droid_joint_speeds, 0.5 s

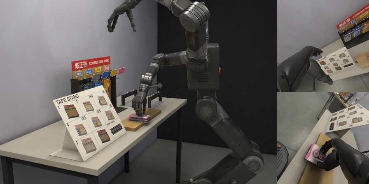R joints 83 25 -108 109 64 -37 17, 362 48 60, 0 0 -100, 22 98 0, 34, tips 15 19 124, 23 70 126, 7 65 126, -10 40 66, -21 39 60. L joints 7 127 32 94 121 -83 22, 370 366 567, 0 0 -100, -100 0 0, 96, tips 15 12 123, 21 -106 124, 4 -106 125, -13 -107 122, -28 -104 102. Torso joints 290. Base. Camera -78 1749 542, 26 -95 -19, -97 -26 -1

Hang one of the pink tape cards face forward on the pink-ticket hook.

[0.00, 0.00, 0.00, 0.00, 0.00, 0.00, 0.00, 0.87, 0.002, 0.035, -0.006, -0.002, -0.017, -0.004, -0.002, -0.013, -0.006, 0.000, 0.000, -0.004, 0.000, -0.001, -0.003, 0.00, 0.00, 0.00, 0.00, 0.00, 0.00, 0.00, 0.00, 0.000, 0.000, 0.000, 0.000, 0.000, 0.000, 0.000, 0.000, 0.000, 0.000, 0.000, 0.000, 0.000, 0.000, 0.000, 0.000, 0.000, 0.000, 0.000]
